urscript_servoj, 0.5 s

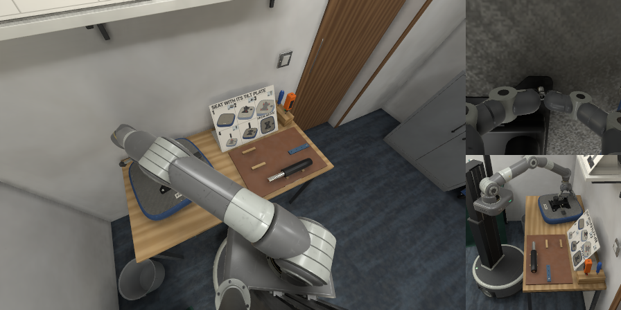R joints -67 71 -14 54 -3 62 -3, 433 641 94, 7 3 -100, 75 66 7, 3, tips 0 -15 158, 30 101 174, 0 11 161, -30 101 174. Torso joints 856. Base. Head 5 57. Camera 9 163 931, 54 5 -84, 9 -100 0
servoj([-1.1726, 1.2321, -0.2454, 0.9477, -0.0591, 1.0839, -0.0532])
rq_move(250)
set_thumb([0.000, -0.015, 0.158])
set_index([0.030, 0.101, 0.174])
set_middle([0.000, 0.011, 0.161])
set_ring([-0.030, 0.101, 0.174])
set_torso([0.856])
set_base([0.000, 0.000, 0.0000])
set_head([0.0881, 1.0029])

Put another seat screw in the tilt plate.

servoj([-1.1723, 1.2371, -0.2437, 0.9476, -0.0565, 1.0756, -0.0504])
rq_move(255)
set_thumb([0.000, -0.012, 0.156])
set_middle([0.000, 0.005, 0.158])
set_base([0.000, 0.000, 0.0004])
